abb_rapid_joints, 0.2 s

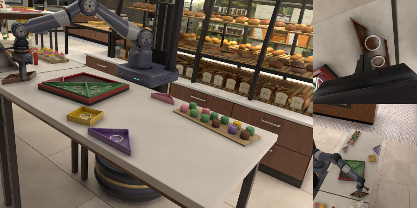R joints 20 70 38 0 72 -20, 665 -218 843, 0 0 -100, 0 -100 0, 2. Torso joints 491. Base. Camera 1290 1048 1269, -76 -54 -36, -62 78 11
MoveAbsJ [19.8,69.9,38.1,0.0,71.9,-20.0], vmax, fine, tool0;
g_MoveTo 2.2;
Set_torso [491.3];
Set_base [0.0,0.0,0.0];

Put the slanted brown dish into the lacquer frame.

MoveAbsJ [19.7,66.9,38.6,-0.1,74.0,-19.3], vmax, fine, tool0;
g_MoveTo 0.0;
Set_base [0.0,-0.1,0.0];
